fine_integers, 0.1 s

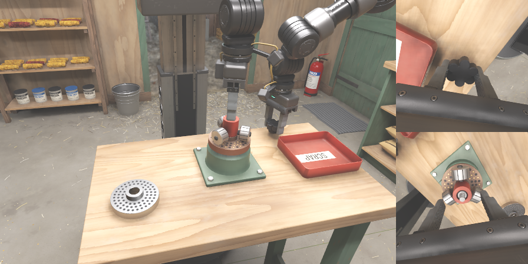R 486 -10 173, 0 0 -100, 90 -43 0, 68. L 385 185 36, 0 0 -100, -98 -21 0, 47. Base. Camera 1030 -253 462, -82 24 -52, 27 96 1
48629,-999,17303,26526,16781,-31,6807,38459,18516,3617,-24407,19780,-5,4738,0,0,0

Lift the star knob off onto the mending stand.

48670,-994,15131,26517,16788,-32,6807,38432,18448,2024,-24404,19780,-37,3760,-8,0,-3
